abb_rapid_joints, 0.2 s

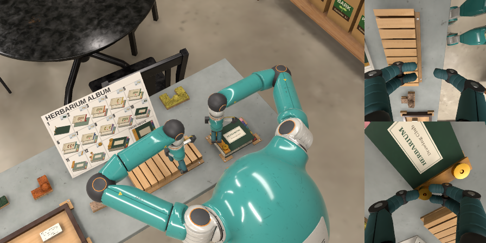R joints 78 64 -51 131 -98 99 126, 375 -171 47, 0 -1 -100, -72 69 0, 17, tips 0 -19 130, 12 14 130, -12 15 130. L joints 111 55 -64 129 -77 94 -96, 346 74 154, -1 0 -100, -97 26 1, 30, tips 0 24 130, 12 -23 130, -12 -23 131. Torso joints 410. Base. Camera -264 577 1620, 42 -37 -83, -69 -72 -3
T_ROB_R: MoveAbsJ [77.8,64.0,-51.1,131.5,-97.6,98.5,125.6], vmax, fine, tool0;
T_ROB_R: g_MoveTo 16.7;
T_ROB_R: Set_thumb [0.0,-19.3,129.9];
T_ROB_R: Set_index [11.5,14.2,129.8];
T_ROB_R: Set_middle [-11.5,14.8,130.5];
T_ROB_L: MoveAbsJ [110.5,54.9,-64.0,128.8,-77.1,94.1,-95.6], vmax, fine, tool0;
T_ROB_L: g_MoveTo 29.6;
T_ROB_L: Set_thumb [0.0,23.9,129.8];
T_ROB_L: Set_index [11.5,-22.6,130.1];
T_ROB_L: Set_middle [-11.5,-22.8,130.7];
Set_torso [409.8];
Set_base [0.0,0.0,0.0];

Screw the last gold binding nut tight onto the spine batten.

T_ROB_R: MoveAbsJ [76.6,63.0,-49.7,131.5,-98.4,100.0,152.7], vmax, fine, tool0;
T_ROB_R: g_MoveTo 2.1;
T_ROB_R: Set_thumb [0.0,-17.3,128.9];
T_ROB_R: Set_index [11.5,12.2,128.8];
T_ROB_R: Set_middle [-11.5,12.8,129.5];
T_ROB_L: g_MoveTo 29.9;
T_ROB_L: Set_index [11.5,-22.7,130.0];
T_ROB_L: Set_middle [-11.5,-22.9,130.6];
